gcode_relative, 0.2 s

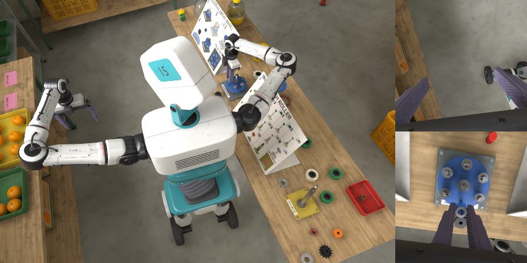R 496 -336 116, 0 0 -100, -100 -6 0, 21. L 355 455 239, 0 0 -100, 0 -100 0, 128. Base. Camera -511 79 1313, 51 -10 -85, -28 -96 -5

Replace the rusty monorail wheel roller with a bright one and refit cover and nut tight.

T1 G91 G1 X0.4 Y0.8 Z-9.5 A0.0 B0.0 C0.0 S9.9
